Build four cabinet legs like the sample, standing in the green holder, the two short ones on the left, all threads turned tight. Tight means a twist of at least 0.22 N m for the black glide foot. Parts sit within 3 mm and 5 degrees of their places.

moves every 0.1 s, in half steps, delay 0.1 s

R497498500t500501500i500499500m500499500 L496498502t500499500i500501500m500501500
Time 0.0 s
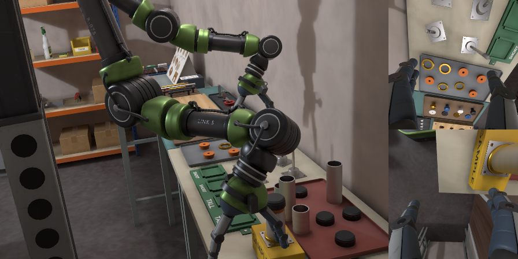C519 R507624421501600500595499533126t500425646i512574647m488574647e454560477 L533613581500600500405500468126t500575645i512426647m488426647e467531594

R496492502495500496500t500509500i500491500m500491500 L499498504501496498500t500491500i500509500m500509500
R496484502489500489500t500512500i500488500m500488500 L503498510505490496500t500488500i500512500m500512500
R495460504477500477500t500511500i500489500m500489500 L508500522511480493500t500489500i500511500m500511500
R494428505465500463500t500510499i500490499m500490499 L516500535519470489500t500489500i500511500m500511500
R497400520462494461500t500511500i500489500m500489500 L518500545523460487500t500489500i500511500m500511500
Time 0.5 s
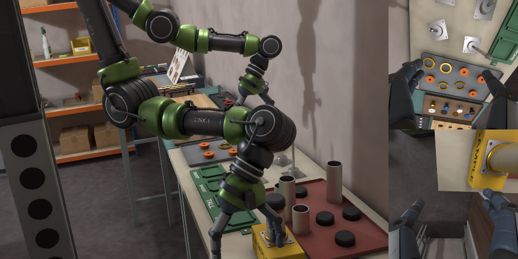C519 R507622421505600495594497533108t500436646i512562647m488562647e451561480 L534613582501600502407502464109t500564646i512438647m488438647e467532594

R501382541466484466500t500511500i500489500m500489500 L520498549525454484500t500489500i500511500m500511500
R510388569473470476500t500512500i500488500m500488500 L519496548524450483500t500489500i500511500m500511500
R519408596480458487500t500511500i500489500m500489500 L519494548524448483500t500489500i500511500m500511500
R526434616484448495500t500511500i500489500m500489500 L517494546521446483500t500489500i500511500m500511500
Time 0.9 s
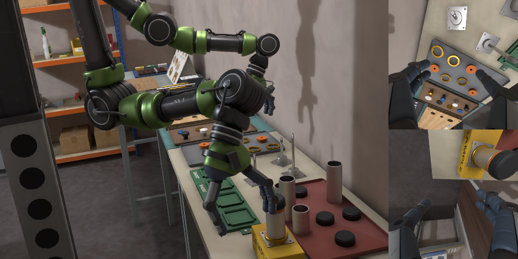C519 R508606425525594478590486541083t500449646i512549647m488549647e438564490 L537613590506599516418514444084t500551646i512450647m488450647e464534595

R530456630488440499500t500511500i500488500m500488500 L514492544519446485500t500489500i500511500m500511500
R531472636493438502500t500512500i500488500m500488500 L510492543517446485500t500489500i500512500m500512500
R530480637498436506500t500504500i500497500m500497500 L506490541515446487500t500499500i500501500m500501500
R532482639498436509500t500508498i500494499m500494499 L503488538514446485500t500491498i500507499m500507499
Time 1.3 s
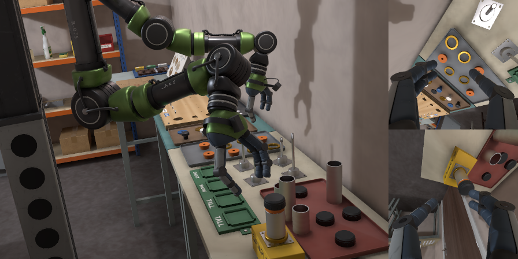C519 R513597444533592480574488566055t500463646i512535647m488535647e429565495 L540612597507595529439527425057t500538646i512463647m488463647e462537597

R532484639498434509500t500504500i500496500m500496500 L503486535512446484500t500495500i500505500m500505500
R533486640499434507500t500508499i500494499m500494499 L501488534511446486500t500492499i500507499m500507499
R532486639501434508500t500516496i500487497m500487497 L500488533508446486500t500484496i500514497m500514497
R533486640501434508500t500504500i500497500m500497500 L498488529505446486500t500495499i500504499m500504499
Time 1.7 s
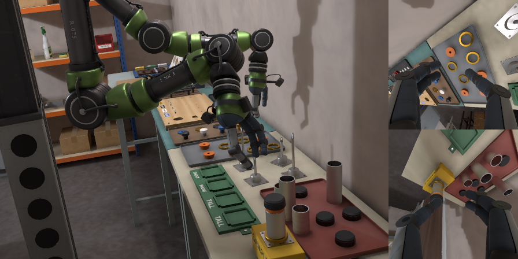C519 R518594466534594490547493588043t500470645i512530646m488530646e425564495 L541611603504592538466537413044t500531645i512470647m488470647e459540598

R533484640502434507500t500496501i500502501m500502501 L495488526505446486500t500504501i500498501m500498501
R533484640502434504500 L494488524503446487500
R533484640502434504500 L496486522503446487500
R533484640502434504500i500501500m500501500 L495486519500444487500
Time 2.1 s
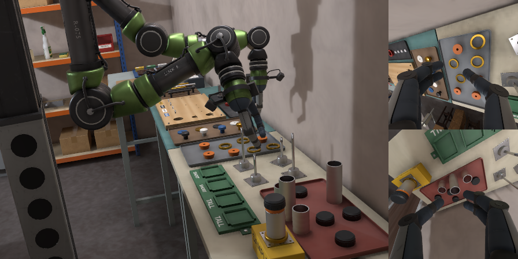C519 R523592488531595501514494599038t500472645i512527646m488527646e427565494 L541609607499591541496541409039t500529645i512472646m488472646e456542600

R533486640502434504500 L495486516498444486500
R533486640503434502500 L495486514497444485500
R533486640504434501500 L494486511494446485500
R533484640506434499500 L493486509493446487500
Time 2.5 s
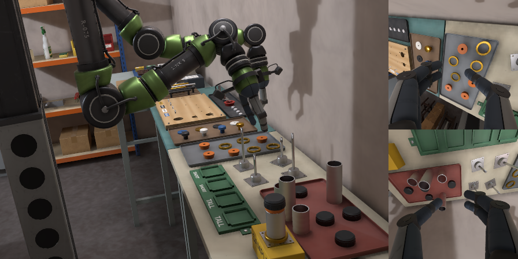C519 R529590510527596512478494597041t500471645i512528647m488528647e433565495 L540607610493592539526540412043t500531645i512471647m488471647e453545601

R534484638507434498500 L495484506491446485500
R534484638508434496500 L495484504488446486500
R534484638510434497500 L496484502488446486500
R534484638511434496500 L500482500487446485500
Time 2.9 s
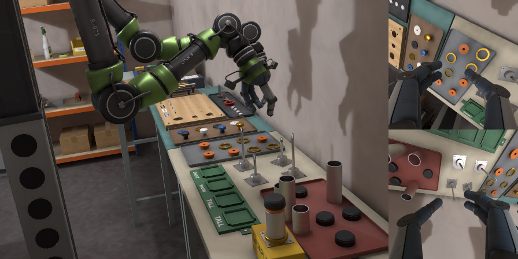C519 R534588532521595523445492583041t500471645i512528646m488528646e440564499 L540605611489594533554533423043t500531645i512471647m488471647e450547602

R534484638511434496500 L500482497484446485500
R536484637511434496500 L502480497482446484500
R534484638512434497500 L504478495479448484500
R535484634512436497500 L505478494479450484500
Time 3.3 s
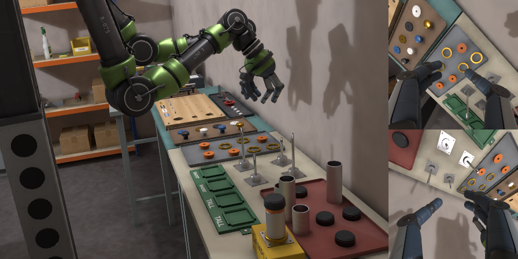C519 R540586555512593533419490558041t500471645i512528646m488528646e449562505 L540602611489597521577522440043t500531645i512471647m488471647e446550603

R533486630512438497500 L506476492478452483500
R530486612511448499500 L506478492479458484500
R524488590510458500500 L503480492481466488500
R515490562508470499500 L502484494488478493500
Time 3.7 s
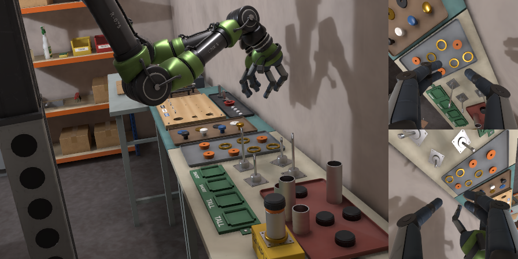C519 R545584576500591541405488527041t500471645i512528646m488528646e459558513 L542599609494600507592508461043t500531645i512471647m488471647e443552604

R511494539506480499500 L501490496492486494500
R504496521 L500494497
hold
R499498502
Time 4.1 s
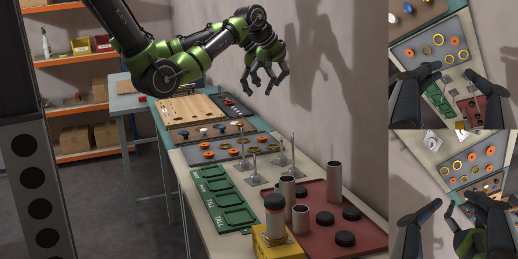C519 R547583584494590543402487513041t500471645i512528646m488528646e464556517 L542597609497600501596503471043t500531645i512471647m488471647e441553604

hold
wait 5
R496498499 L496498499
L496496499
R496496499
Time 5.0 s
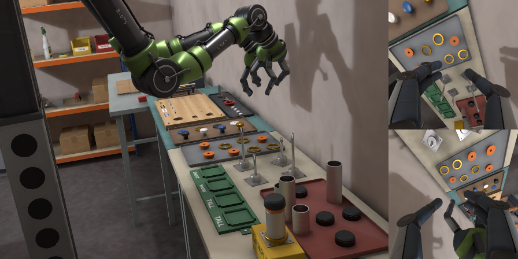C519 R547583584494590544402487513041t500471645i512528646m488528646e464556517 L542597609498600501596502471043t500531645i512471647m488471647e441553604

hold
hold
hold
B500499500
B497491499
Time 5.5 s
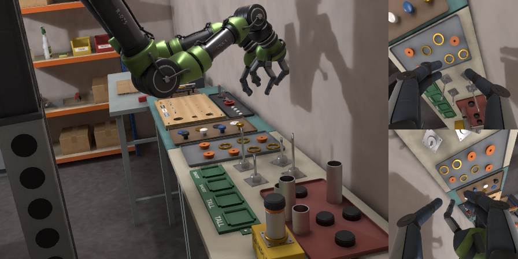C519 R547583584494590544402487513041t500471645i512528646m488528646e464556517 L542597609498600501596502471043t500531645i512471647m488471647e441553604

B491477499
B485463498
B481453497
L496494482 B479447496
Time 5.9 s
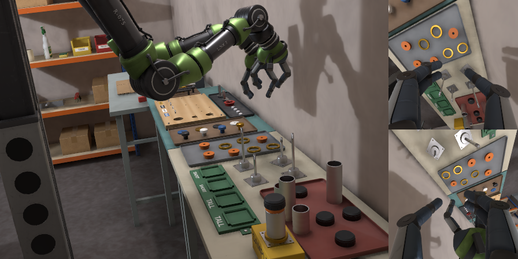C519 R546583574494590543402487513041t500471645i512528646m488528646e463556508 L542597598498600500596502471043t500531645i512471647m488471647e440553595

R497498490 B479446497
B482452497
B486462498
B491476499
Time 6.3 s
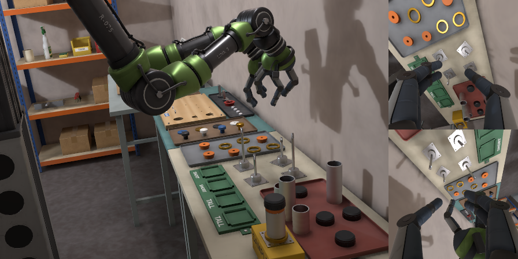C519 R545582546495589544402487514041t500471645i512528646m488528646e462556484 L541596571498600502595503470043t500531645i512471647m488471647e440553572

hold
hold
hold
hold
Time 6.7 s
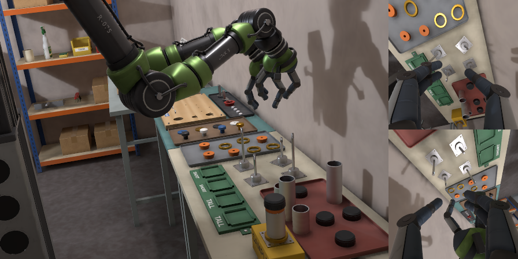C519 R546583544495590544402487514041t500471645i512528646m488528646e462556478 L541597569498600501595502470043t500531645i512471647m488471647e440553565

hold
hold
hold
hold
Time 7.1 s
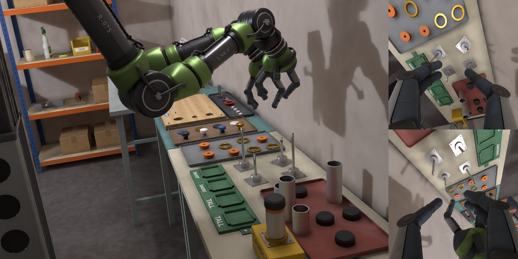C519 R545583544495590544402487514041t500471645i512528646m488528646e461556478 L541597568498600501595502470043t500531645i512471647m488471647e440553565

hold
hold
hold
hold
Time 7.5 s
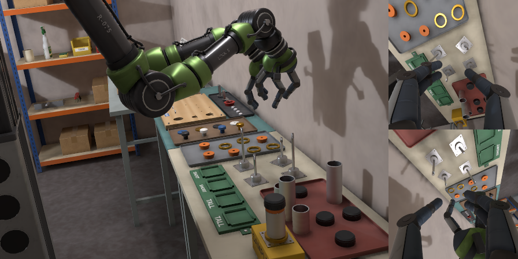C519 R545583544495590544402487514041t500471645i512528646m488528646e461556477 L541597568498600501595502470043t500531645i512471647m488471647e440553565

hold
hold
R498504499 L498504499
R497518500e503516502 L497518500e504516501
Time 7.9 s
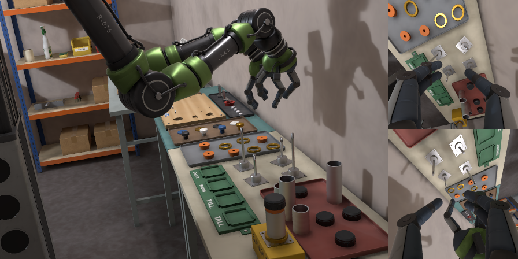C519 R545583544495590544402487514041t500471645i512528646m488528646e461556477 L541597568498600501595502470043t500531645i512471647m488471647e440553565

R497536500e503534502 L497536500e504534501
R497554500e502550501 L497554500e503550500
R498564499e502556501 L498564499e503554500
R498562499e502556501 L498562499e503554500
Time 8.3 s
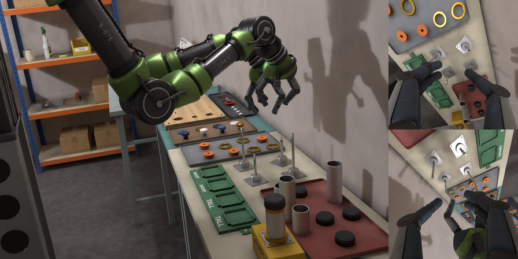C519 R545589544495590544402487514041t500471645i512528646m488528646e461560477 L541603568498600501595502470043t500531645i512471647m488471647e440557565

R498558499e502556501 L498558499e504554501
R498554499e503556502 L498554499e504554501
R498554499e503556502 L497556500e504556501
R498550499e505556504 L497550500e504556501
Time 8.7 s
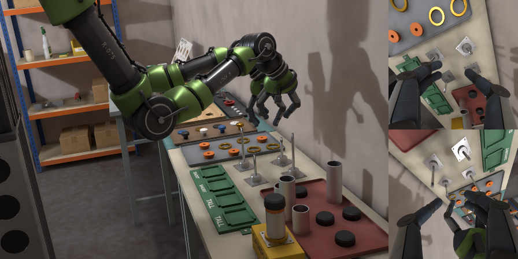C519 R545599544495590544402487514041t500471645i512528646m488528646e461569477 L541613568498600501595502470043t500531645i512471647m488471647e440566565

R498536499e508548503 L497536500e504548501
hold
L498506499
hold
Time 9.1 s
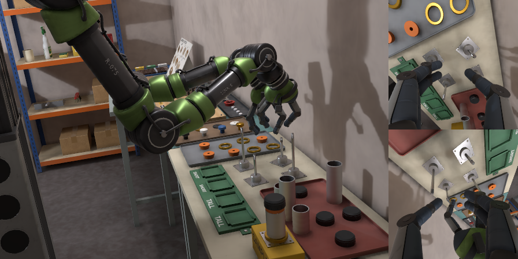C519 R546604544495590544402487514041t500471645i512528646m488528646e461577477 L541618568498600501595502470043t500531645i512471647m488471647e440574565

hold
R508502503 L509502502
R521504506 L522504504
R541506509 L542506508
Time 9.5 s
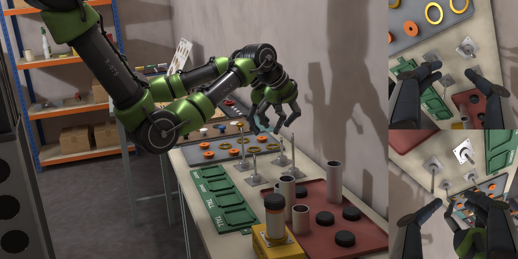C519 R546604544495590544402487514041t500471645i512528646m488528646e462578478 L542619568498600501595502470043t500531645i512471647m488471647e440574565

R555510510 L557508511
R557508511 L557508511
R547508508 L548506510
R531504506 L531504506
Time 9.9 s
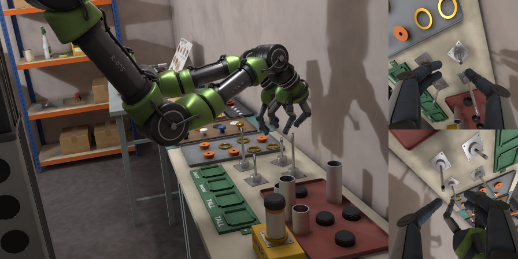C519 R554606546494590544402487514041t500471645i512528646m488528646e467574480 L550620570497600501595503470043t500531645i512471647m488471647e447570566

R518500504 L518500504
hold
hold
hold
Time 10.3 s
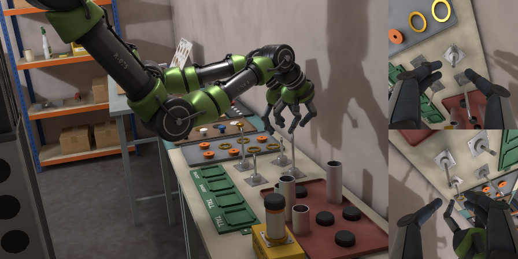C519 R558606547495590544402487514041t500471645i512528646m488528646e470572481 L554621571498600501595503470043t500531645i512471647m488471647e451567567

hold
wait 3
R497506498 L497506498
R498518496 L497514498500498500500
R498538496 L497528498
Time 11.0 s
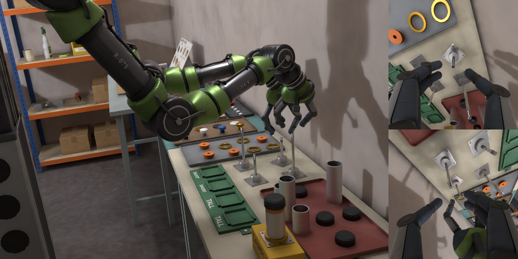C519 R558607547495590544402487514041t500471645i512528646m488528646e471572481 L554621571498600501595502470043t500531645i512471647m488471647e452567567

R500560497 L498538499
R498588499 L498552499
R498608499 L498566499
R496624499 L497574500
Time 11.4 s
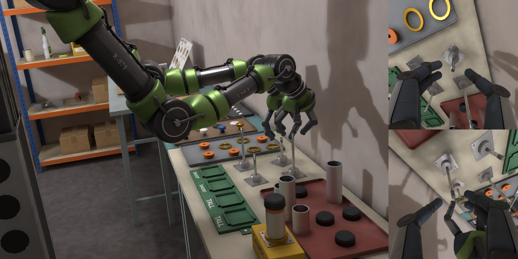C519 R558615546495590544402487514041t500471645i512528646m488528646e470573481 L554626571497600501596503471043t500531645i512471647m488471647e452567567

R496626499 L497576500
R496616499 L497570500
R497596498 L497558500
R497568498 L497540500
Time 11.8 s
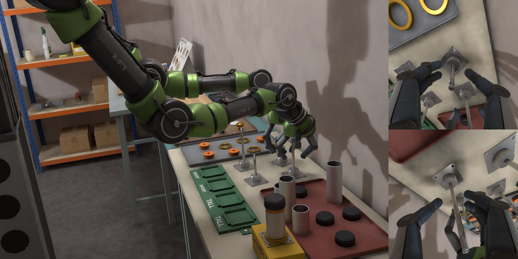C519 R558634546494590544402487514041t500471645i512528646m488528646e470573481 L554638571497600501596503471043t500531645i512471647m488471647e453565567

R497544498 L496526499
hold
hold
hold
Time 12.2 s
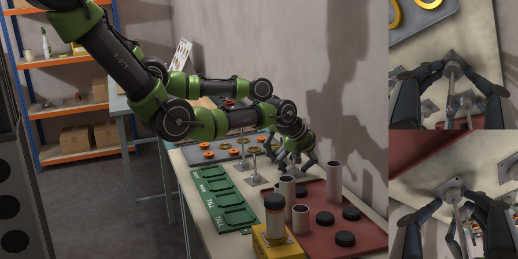C519 R558644546494590544402487514041t500471645i512528646m488528646e471572481 L554644571498600501596503471043t500531645i512471647m488471647e455564567

hold
L498498499
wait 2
Rt500508500i500492500m500492500 Lt500492500i500509500m500509500
Rt500502500i500498500m500498500 Lt500488500i500511500m500511500
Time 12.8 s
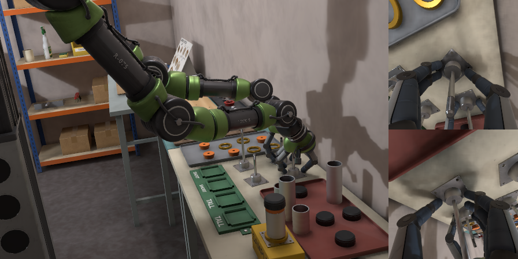C519 R558644546495590544402487514040t500471645i512528646m488528646e471572481 L554644571498600501596503471042t500530645i512471647m488471647e455564567

Rt500510497i500492498m500492498 Lt500497499i500502499m500502499
Rt500518494i500487496m500488496 Lt500489497i500509498m500509498
Rt500524490i500481494m500483494 Lt500482493i500515495m500514495
Rt500518493 Lt500476490i500520493m500520493
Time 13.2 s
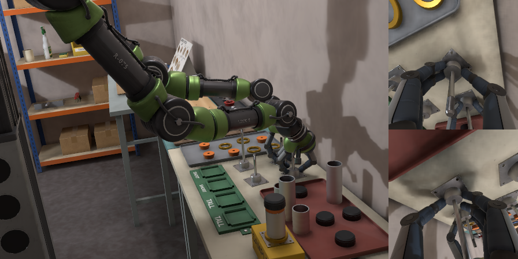C519 R558644546495590544402487514023t500480643i512524646m488517644e471572481 L554645571498600501596503471026t500522645i512479646m488479646e455564567

R497492498t500514495i500482495m500494499 L497488500
R495478496t500512496m500497500 L497472500t500477490i500520493
R489460489 L493442499500502500500
R475438473t500513496i500480494m500495499 L488410499
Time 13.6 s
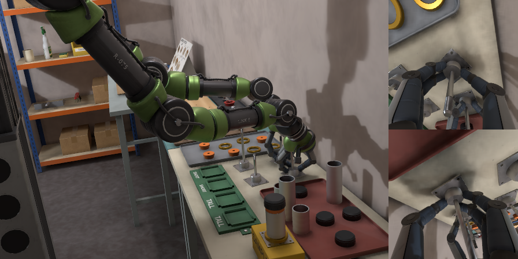C519 R558643546495590544402487514020t500481643i512524646m488514643e470573481 L554643571498600501596503471024t500520644i512479646m488480646e455564567

R459430455t500514495 L481380495500504500500
R444430439501502498500t500517494i500478493m500493498 L469366494500506500500
R432442427500504500500t500519492i500477491m500492497 L453366492500510500500
R429454419500504500500i500476491m500493498 L436374488499514502500
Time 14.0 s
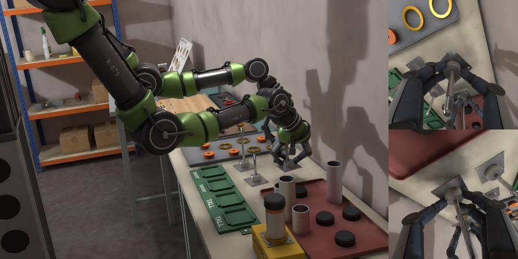C519 R552633539496590544402488515019t500482643i512524647m488512643e463577476 L551625570498600501595502468024t500520644i512479646m488480646e449568567

R427466415500504500500t500518493i500475491 L415388485499518502500
R425474414500504500500t500517493i500476491m500495498 L398406481499522502500
R424480415t500517494m500495499 L380430478500524503500
R422484414499504502500t500516494i500477492m500496499 L369454476500528503500
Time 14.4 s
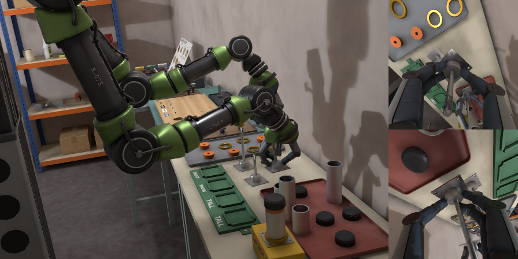C519 R541627526497590544402488518019t500482643i512524647m488512643e450583467 L538608568499600501591502459024t500520644i512479646m488480646e441574566

R422488414499504502500 L363478474500530503500
R422490411499504502500t500515494m500497499 L360500475499530502500
R424494413502504501500t500514495i500478492 L363524474499530502500
R424498413502504501500m500498499 L372548476499528502500
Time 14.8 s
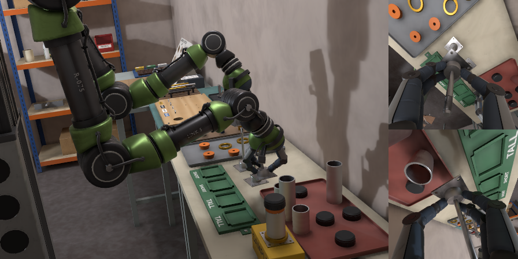C519 R529625512498590544403488520019t500482644i512524647m488512644e436586459 L517604564499600501584502446024t500520644i512479646m488480646e426581564

R424506413500504500500t500513495 L386574480500526503500
R424514415500504500500i500479493m500499500 L407598483499520502500
R429528419500504500500 L429612488499516502500
R437542428500504500500 L449620491
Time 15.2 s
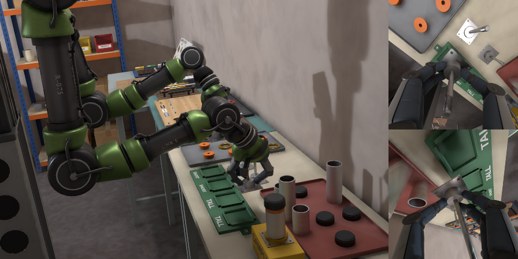C519 R517627498499590544403488522019t500482644i512524647m488512644e420586454 L500616561498600501576502435024t500520644i512479646m488480646e408585563

R450550443 L466610494500506500500
R465552463 L481592498
R480544480t500513496 L488566499
R490530490 L496542499
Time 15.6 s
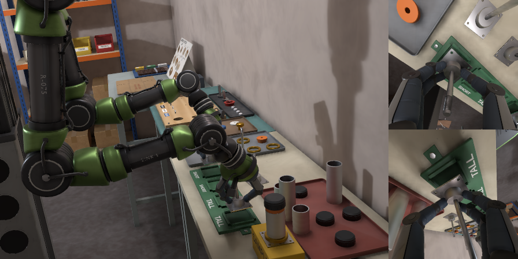C519 R510634489500590545404488523019t500482644i512524647m488512644e409584452 L495633560498600501573503432024t500520644i512479646m488480646e398586561

R495516496 L496522499
hold
Rt500512496i500481494m500500501 Lt500479491i500520492m500519493
Rt500511496i500482494m500501500
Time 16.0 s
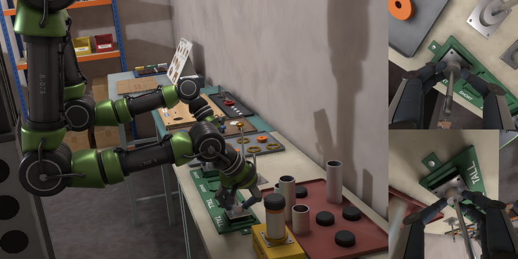C519 R509637489500590544404488523019t500482644i512524647m488512644e408584452 L495637560498600501573502432024t500520644i512479646m488480646e397586561

Rt500510496
R498498499i500483495m500502501
Ri500481494
hold
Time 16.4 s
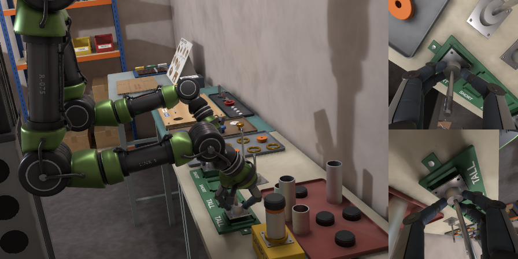C519 R509637489500590544404488523020t500482644i512525647m488512644e408584452 L494638559498600501573502432024t500521644i512479646m488480646e397586561

Ri500480493
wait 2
R498500499508502503500 L500506500505500504500
R501502496515502507500 L501512498508500506500
R504504495521502509500 L501516498
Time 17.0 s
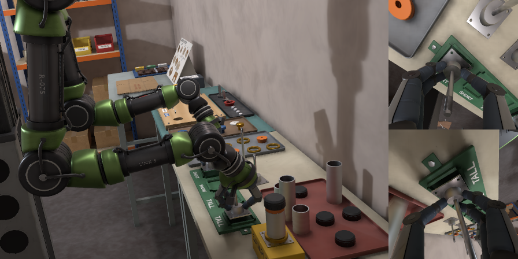C519 R509638489499589545404488524020t500482644i512525647m488512644e408584452 L495638560498600502573503432024t500521644i512479646m488480646e397586561

R505506494522502507500 L500516497
R502512497516502505500 L498516499
R500514497 L497512500
R498516499 L497508500
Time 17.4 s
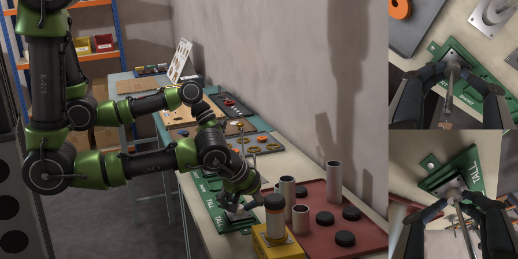C519 R510639488496584554405481523020t500481644i512524647m488512644e409584454 L495641559495600505573507432024t500521644i512479646m488480646e399586561

R498512499 L497506500
hold
hold
R497500500
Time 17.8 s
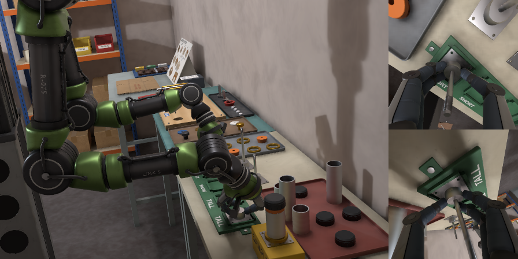C519 R510641488496583556405480523020t500481644i512524647m488512644e410584455 L495642559495600505573507432024t500520644i512479646m488480646e398586561

hold
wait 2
Lt500484494i500516494m500514495
Lt500494499i500506499m500505499
Lt500501500i500499500m500499500
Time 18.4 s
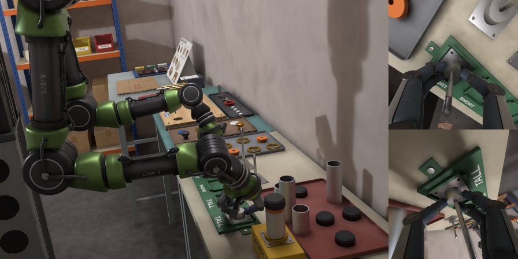C519 R510641488496583556405480523020t500481644i512524647m488512644e410584455 L495642559495600505573507432024t500521644i512479646m488480646e398586561

Lt500502500i500498500m500498500
Lt500503500i500497500m500497500
Lt500503500i500497500m500497500
Lt500503500
Li500497500m500497500
Lt500502501
Lt500502501m500498500
Lt500502501
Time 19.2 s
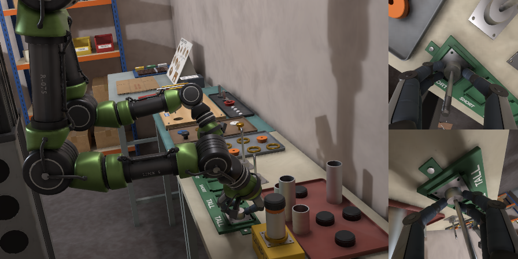C519 R510641488496583556405480523020t500481644i512524647m488512644e410584455 L495642559495600505573507432037t500527645i512473647m488474646e398586561

L497492500m500499500
L497484500
L497478500t500501500
L498478499
L500482500
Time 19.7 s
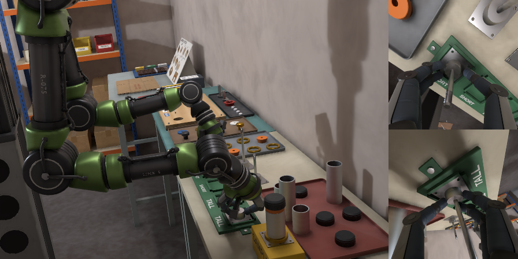C519 R510641488496583556405480523020t500481644i512524647m488512644e410584455 L495640559495600505573507432038t500528645i512473647m488473647e398586561

Rt500509497i500480492
hold
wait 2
Lt500502501i500497501m500497501
Lt500514503i500486503m500486503
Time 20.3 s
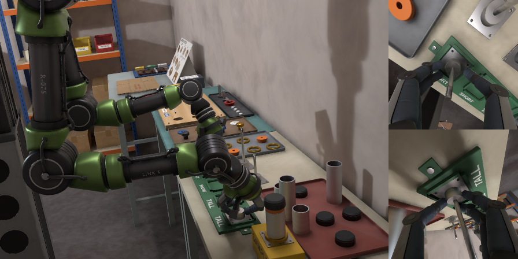C519 R510641488496583556405480523020t500481644i512524647m488512644e410584455 L495638559495600505573507432039t500529645i512473647m488473647e399586561

Lt500529504i500472503m500474503
Lt500538500i500461499m500462500
Lt500533497m500466497
Li500479496
